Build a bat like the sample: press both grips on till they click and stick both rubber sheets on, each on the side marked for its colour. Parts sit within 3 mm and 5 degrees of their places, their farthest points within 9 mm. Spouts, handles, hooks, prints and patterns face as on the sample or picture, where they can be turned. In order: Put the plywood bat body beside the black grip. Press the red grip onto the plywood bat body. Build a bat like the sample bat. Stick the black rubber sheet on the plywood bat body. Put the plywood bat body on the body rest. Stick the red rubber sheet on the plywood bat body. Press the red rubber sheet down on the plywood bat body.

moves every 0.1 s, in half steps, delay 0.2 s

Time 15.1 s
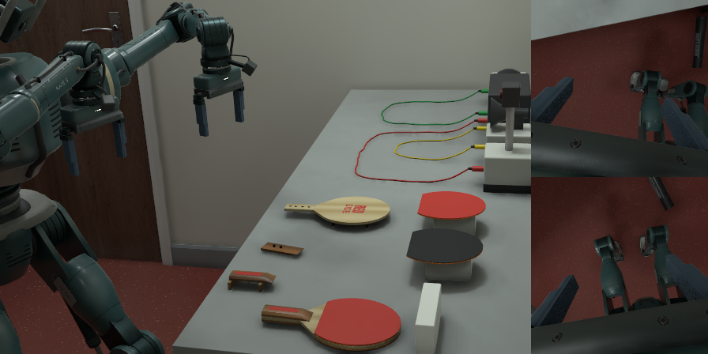C520 R404626622499600500437500422110e374590556 L463628680500600499437500422110e438578751

hold
B502502503
B509507511
B517514523
B525521534
B531527542
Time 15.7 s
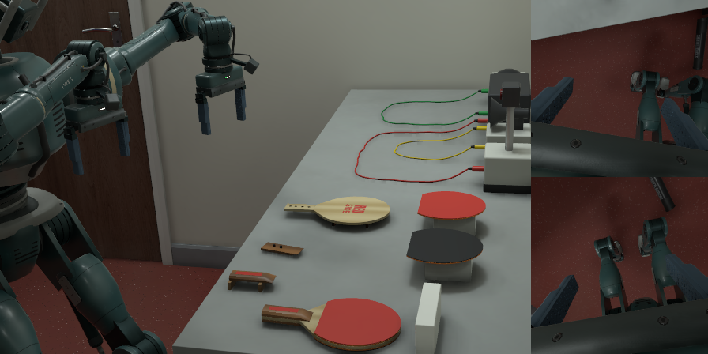C520 R409626624500600500440500420110e382590557 L466628684500600499440500420110e440578754

B536532548
B539535553
B541536555
B540535554
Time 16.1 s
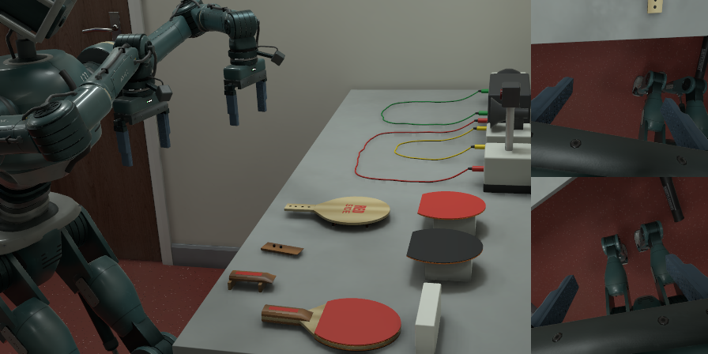C520 R434626636500600500452500412110e416590565 L482628703500600499452500412110e445578768

B537533551
B533529546
B528524539
B521518529
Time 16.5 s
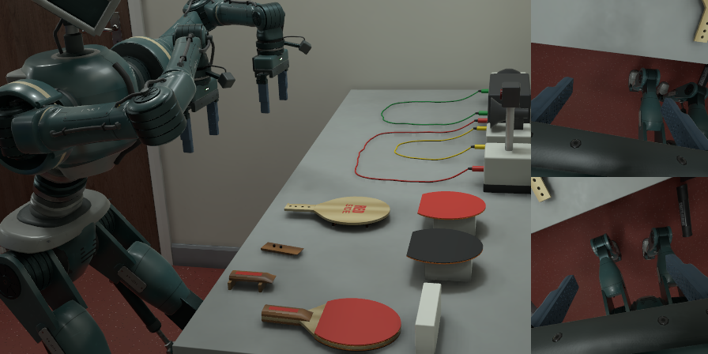C520 R461626654499600500468499405110e452590579 L497628728500600499468499405110e449578784

B514512519
hold
hold
hold
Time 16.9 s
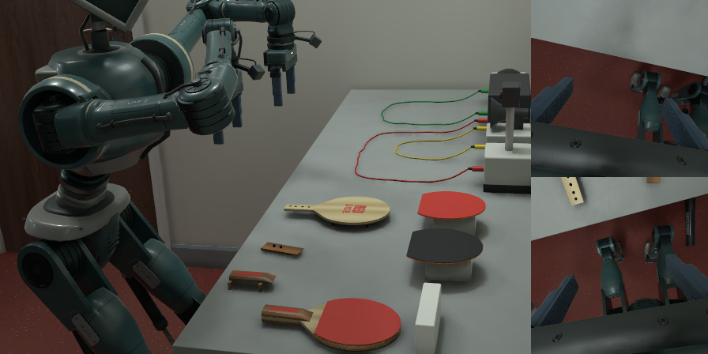C520 R468627660499600500472499404110e465590586 L500628735500600499472499404110e450578791

hold
hold
hold
hold
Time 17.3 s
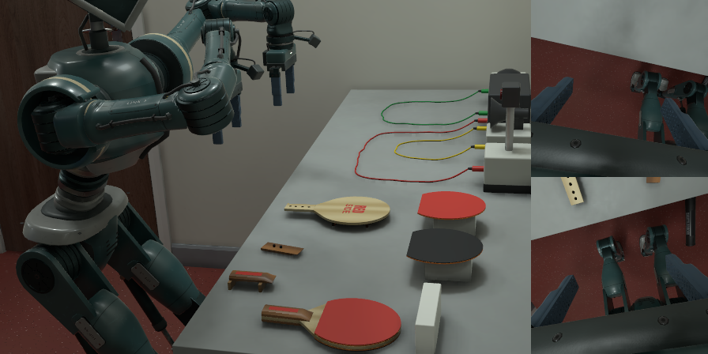C520 R467626659500600500472500404110e465590586 L499628735500600499472500404110e449578791

hold
L504502498499502498500
L508502494496506495500
L515504489492508491500e497510503
L522504486490512487500e495508504
L530504483488516483500e498514505
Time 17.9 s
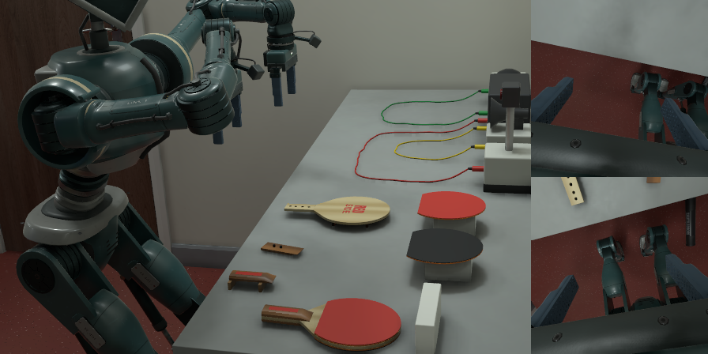C520 R467626659500600500472500404110e465590586 L501628734503600497469498405110e449580791

L536504478484520478500e500522504
L542504471483524475500e497526508
L547500467482528469500e497530508
L552494460482532464500e498532510
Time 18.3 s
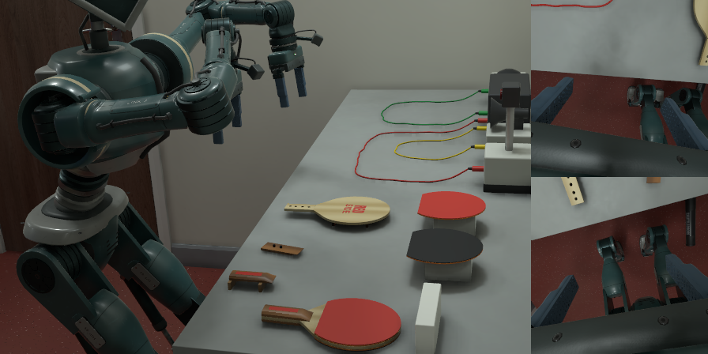C520 R467626659500600500472500404110e465590586 L508629730516598486457494410110e449584792

L555486455482534458500e501534506
L559480449482538453500e504538505
L564468446484538444500e506542504
L575454451489536435500
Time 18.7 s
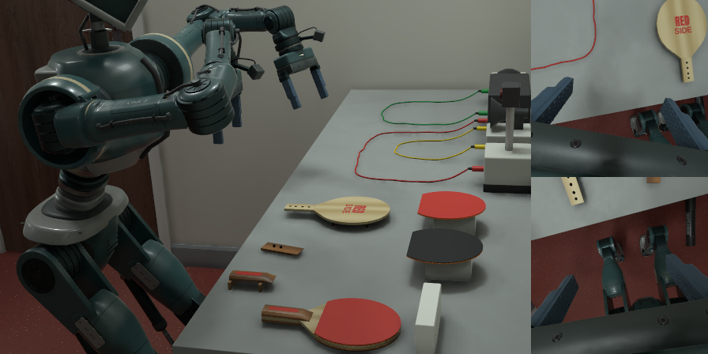C520 R467626659500600500472500404110e465590586 L519627721537587467435499424110e449591794

L576438450494538424500
L571428448498538418500
Re498500501 L559414440501538412500e524546490
L542402432505536404500e530542485
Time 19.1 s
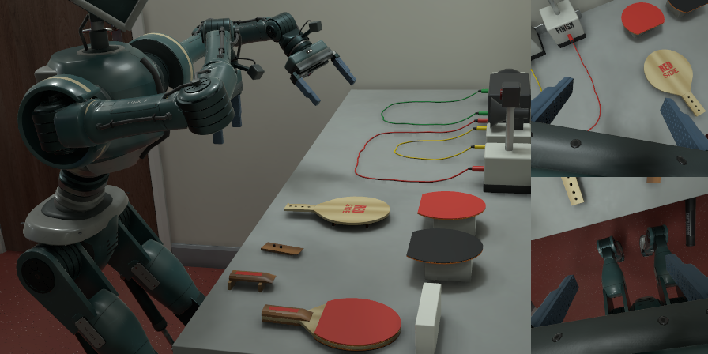C520 R467626659500600500472500404110e465590586 L535616710562558447423532445110e452601793

L522388425508536397500e530536485
L502386423510534391500e538534477
L482382423513530383500e543532473
L455386415515528378500
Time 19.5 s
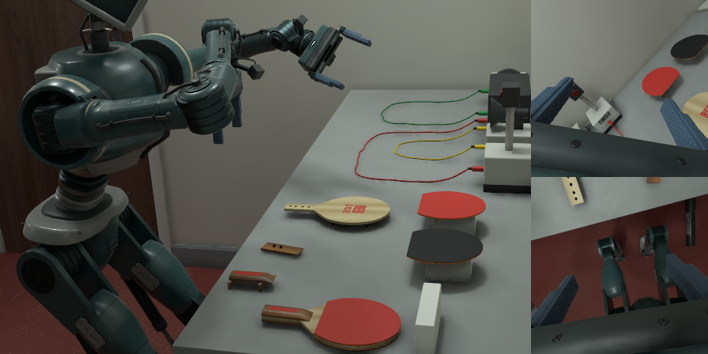C520 R467626659500600500472500404110e465589586 L542591693569504428462587468110e460610789

L424398409516528376500
L394418406515528372500
L368442406511530369500
L361472414511530373500e556498452
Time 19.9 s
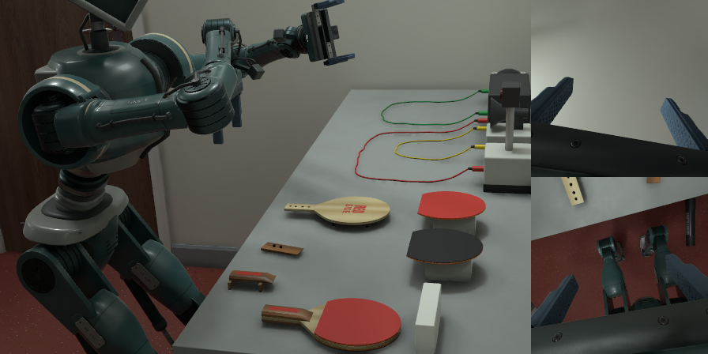C520 R467626659500600500472500404110e465589586 L530571676541465416535591479110e471615782

L388502433514522390500
L421526447515514404500
L441546454519512411500
L451560456522514414500
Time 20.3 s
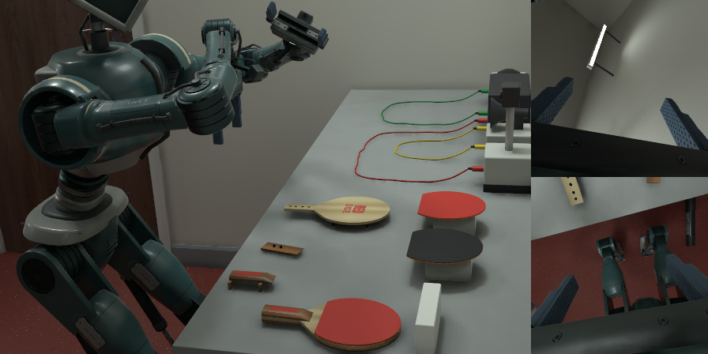C520 R467626659500600500472500404110e465589586 L502568658484463408593526473110e482613772

L461572460525516415500
L475580467526516419500
L489586474528514423500
L494592481531518426500
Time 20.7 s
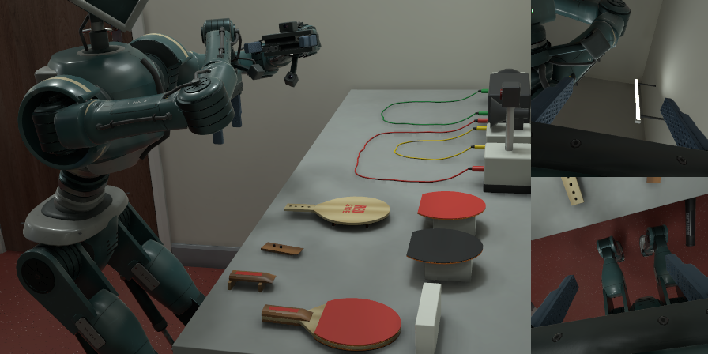C520 R467626659500600500472500404110e465589586 L493582649461498408588471463110e488608765

L482598493537530423500
L477602508541540424500
L485598522544544429500e520456461
L503586533544542435500e517452462
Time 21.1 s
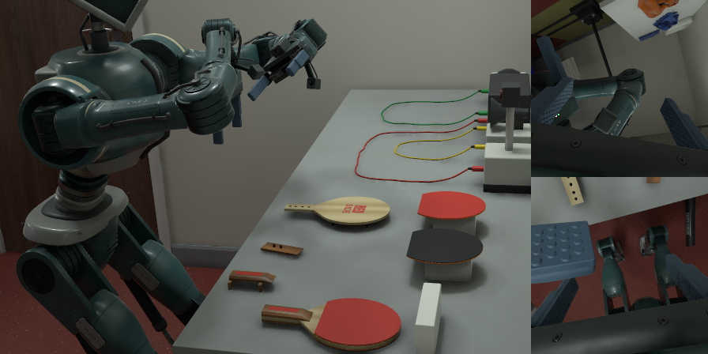C520 R467626659500600500472500404110e465589586 L490601646455539420557444440110e493602757

L519572540545538442500
L530556544543534449500
L535542546541530454500
L539530544538526457500
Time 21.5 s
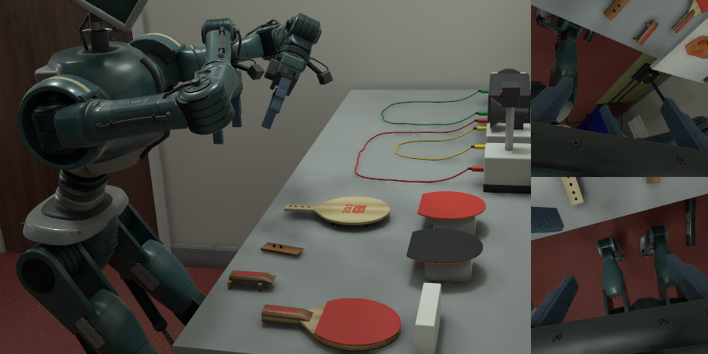C520 R467626659500600500472500404110e465589586 L492619653465581453509453412110e497592750

L537518541534522463500
L535508537531516471500
L531504532526512476500
L526500526522510480500
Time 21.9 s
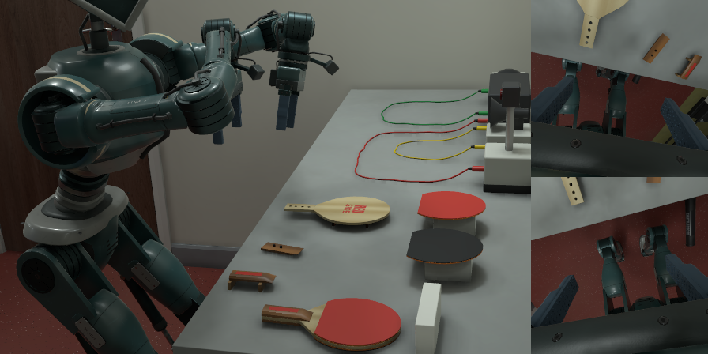C520 R467626659500600500472500404110e465589586 L500625663486597483481480404110e497586744

L519498520517508484500
L513498514511506491500
L507498506507504495500
L503498501
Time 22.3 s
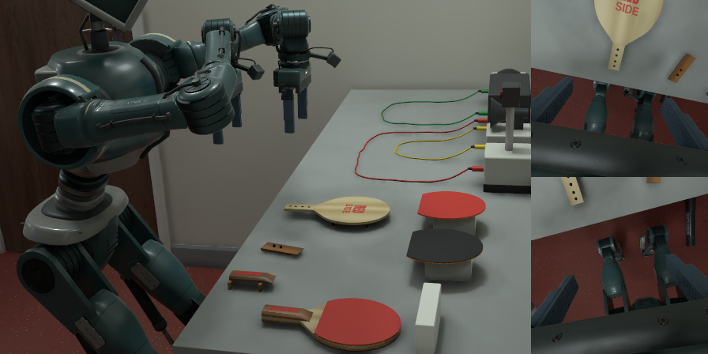C520 R467626659500600500472500404110e465589586 L505625668499600498473498404110e497583742

hold
hold
R501500482500500500465e491492480 L500500500500498500465
R505502461e479478457
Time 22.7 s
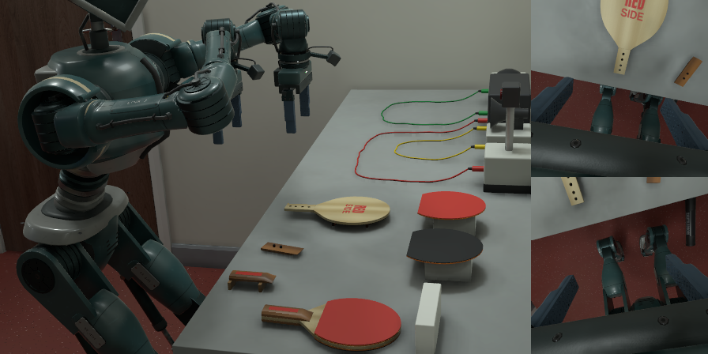C520 R467626659500600500472500404110e465589586 L506625668500600500472500404110e497583742

R509502429e460466428
R512502406e448480409 L500500500498500501500
R514502390
R513504383
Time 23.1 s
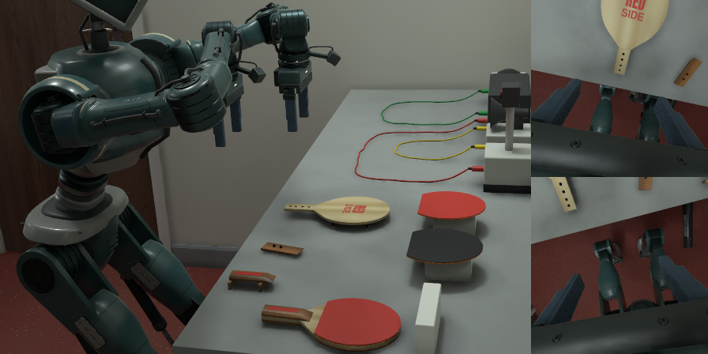C520 R469627645500600500472500404080e457585572 L506625668500600500473500404079e497583742

R514504381
R514504381
R515504383
R515504383
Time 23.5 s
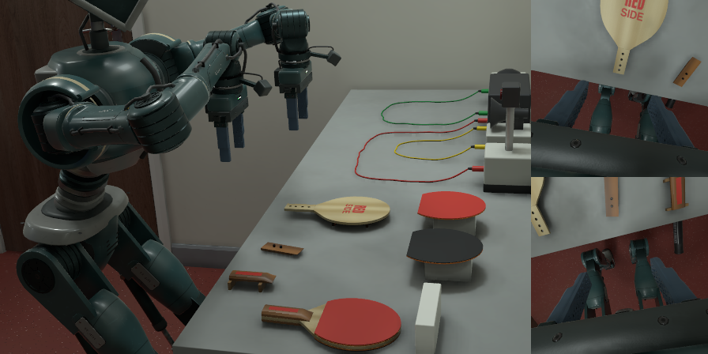C520 R472628619500600501472500404075e442590552 L506625668500600499473499404075e497583742

R513504388
R510504398
R509502424499498498500
R505502452
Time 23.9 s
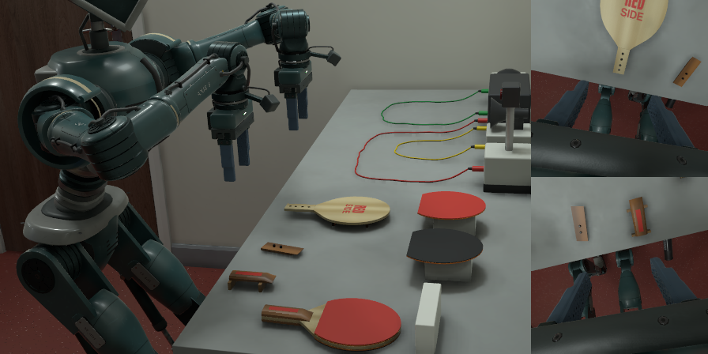C520 R475628598499600501472500404075e427594542 L506625668500600499473499404075e497583742

R503500477
hold
R501500502498500501500
R501500502
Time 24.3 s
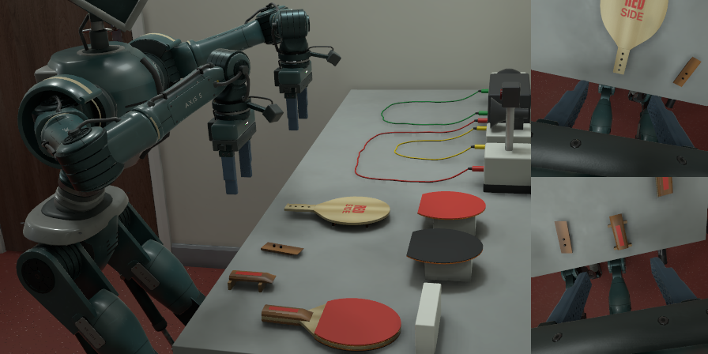C520 R476629589500600501473501404075e423595540 L506625668500600499473499404075e497583742

hold
R500506500e497500499 L499508498e499502498
R500520500e497512499 L499520498e499514498
R500532500e497530499 L500532500e500530500
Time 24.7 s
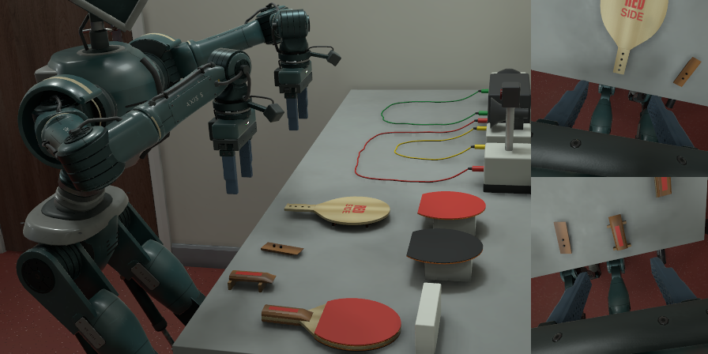C520 R476629589500600500473500404075e423595540 L506625668500600499473500404075e497583742

R500542500e499540498 L501542502e500540500
R500550500e497544499 L500550500e500544500
R500548500e499544498 L500548500e500544500
R500542500e500542500 L500542500e500542500
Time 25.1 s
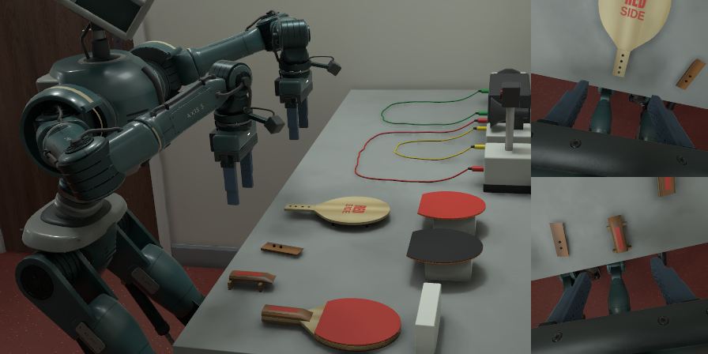C520 R476637589500600500473500404075e423603540 L506633668500600500473500404075e497591742

R500540500e500540500 L500538500e500540500
R500540500e500540500 L500540500e500540500
R500540500e500540500 L500540500e500540500
R500540500e500542500 L498542501e500540500
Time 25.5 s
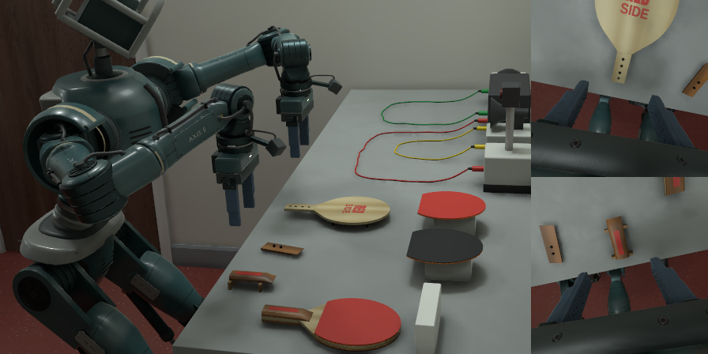C520 R476646589500600500473500404075e423612540 L506642668500600499473499404075e497600742

R500540500e500540500 L500538500e500540500
R500538500e500538500 L500536500e499540498
R500542500e500542500 L500542500e499542498
R500544500e500546500 L500546500e500544500
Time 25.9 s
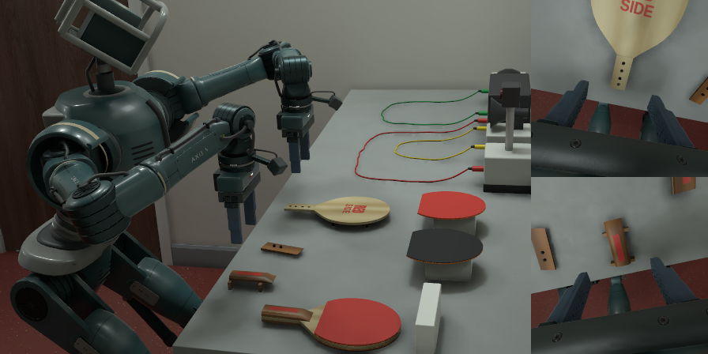C520 R476656589500600500473500404075e422621540 L506652668500600499473500404075e497609742

R501540502e500544500 L500542500e500542500
R501532502e503538501 L500532500e499538498
R500520500e501526502 L500518500e499526498
hold
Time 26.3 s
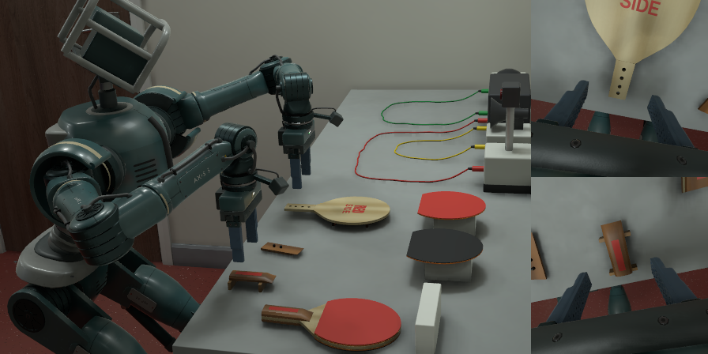C520 R476664589500600500473500404075e423630540 L506660668500600500473500404075e497618742

hold
L500502500
hold
hold
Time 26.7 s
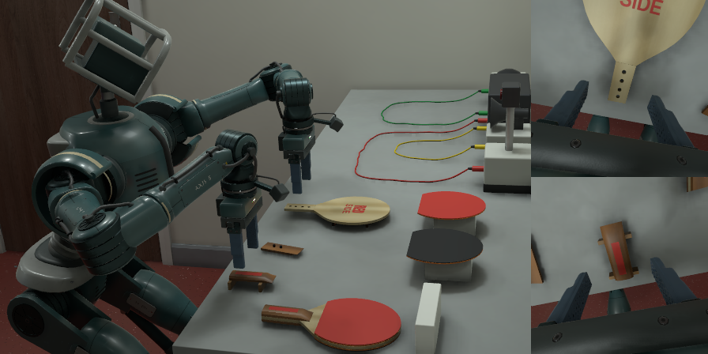C520 R476666589500600500473500404075e423631540 L506662668500600499473499404075e497619742

R500508500500500500477 L500510500501500502477
R500518500 L499522498
R498528501 L498536496500498500500
R497534499 L498544496
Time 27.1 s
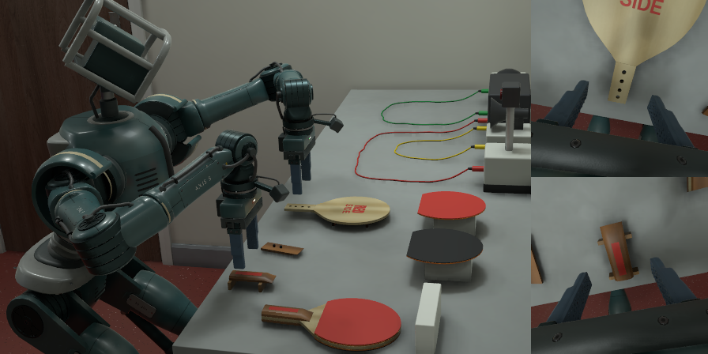C520 R476668589500600500473500404061e423632540 L506664668499600500473500404063e497620742

R499534498 L498542496
R500528500 L499534498
R500520500 L497524499
R500512500 L500518500
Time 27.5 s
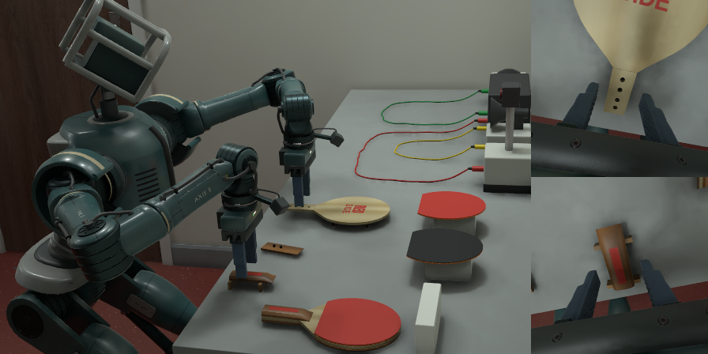C520 R476674589500600500473500404052e422635539 L506672667499600500474500404052e498624742

R500508500 L500510500
hold
L500502500
R500500500500500500460 L500502500502498499460
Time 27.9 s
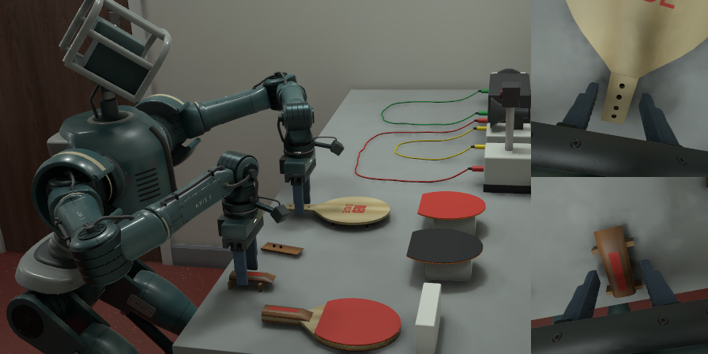C520 R476676589500600500473500404052e421636539 L506675667500600500474500404052e498626742

R500500500500500500460 L500500500502498499460
R500500500500500500460 L500498500500500500460
R500500500500500500461 L500500500500500500461
hold
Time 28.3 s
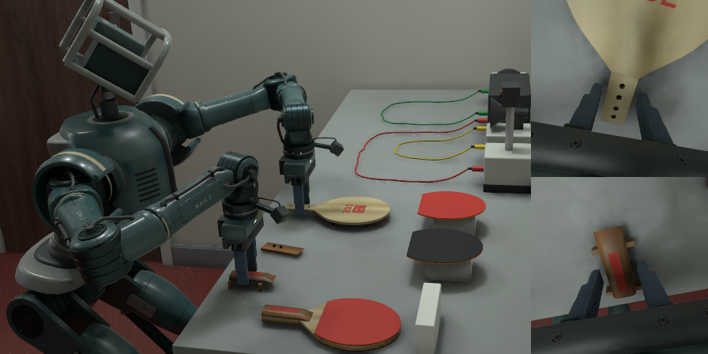C520 R476676589500600500473500404034e421636539 L505675667500600500474500403034e499625742

hold
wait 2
R500496500 L500496500
R500492500 L500492500
R500484500 L500484496500502500500
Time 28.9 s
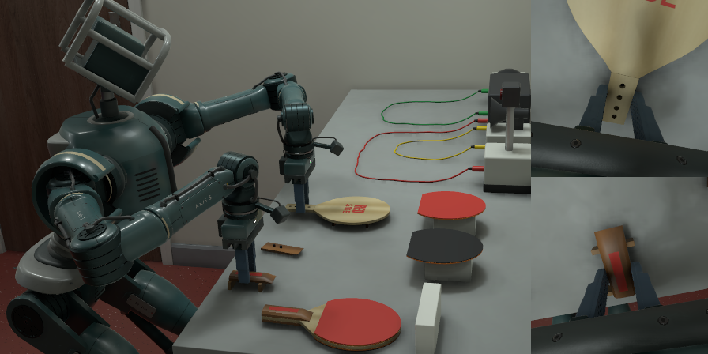C520 R476676589500600500473500404029e421636539 L505675667500600500475500403030e499625742

R498480496 L496480486
R496478485 L491482465500506500500
R492480471 L487488438499512498500
R487484455 L483496414499516498500e511490419
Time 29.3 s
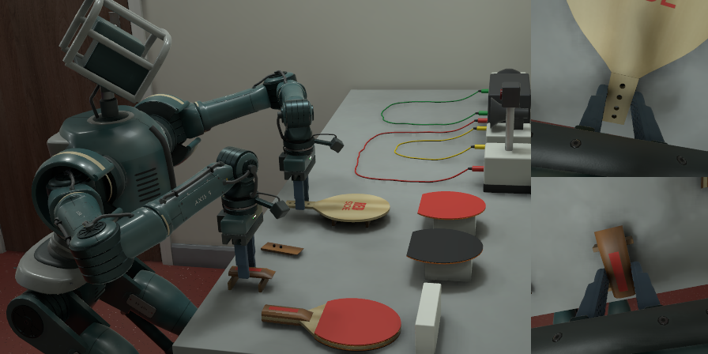C520 R476673588500600500473500404029e421635539 L505672665499600501473500404030e499624738

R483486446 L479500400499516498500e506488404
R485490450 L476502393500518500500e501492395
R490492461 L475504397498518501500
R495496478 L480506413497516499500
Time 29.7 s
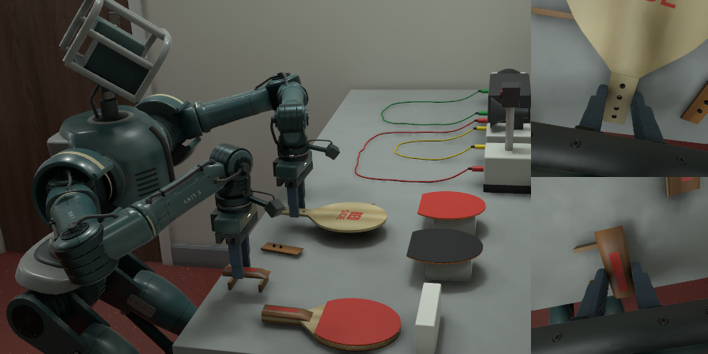C520 R473669577500600500473500404029e413634536 L500671643500600501460501408030e501622717

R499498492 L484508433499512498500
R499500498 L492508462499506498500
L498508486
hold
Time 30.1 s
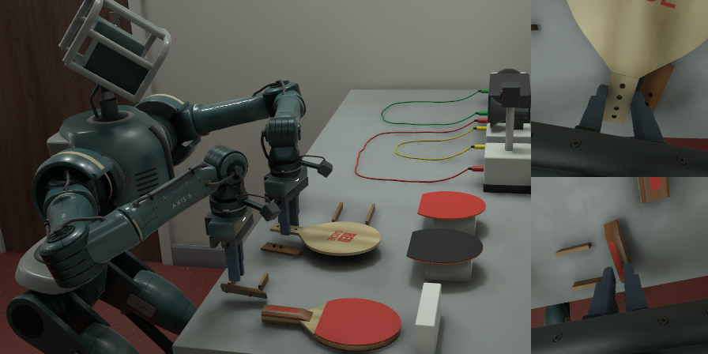C520 R472668574500600500473500404000e411634536 L496673628500600501452501412030e499623703

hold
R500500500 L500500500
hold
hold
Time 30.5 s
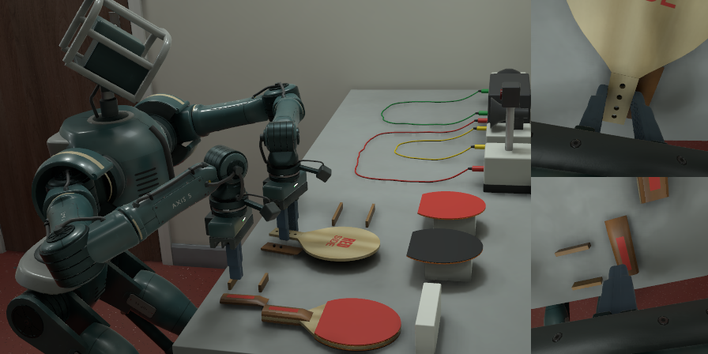C520 R472668574500600500473500404000e411634536 L497673628500600500452500412030e499623703

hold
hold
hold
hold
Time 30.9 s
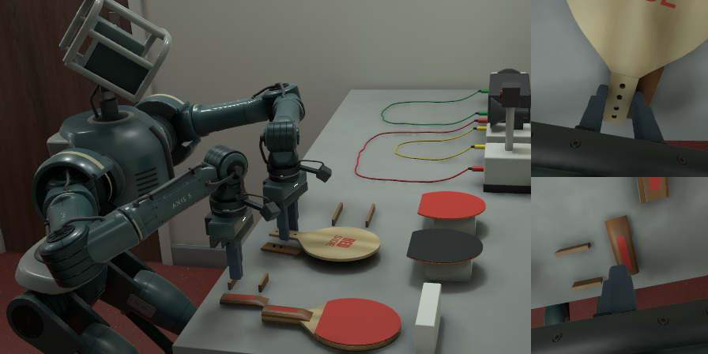C520 R472668574500600500473500404000e411634536 L497673628500600500452500412030e499623703

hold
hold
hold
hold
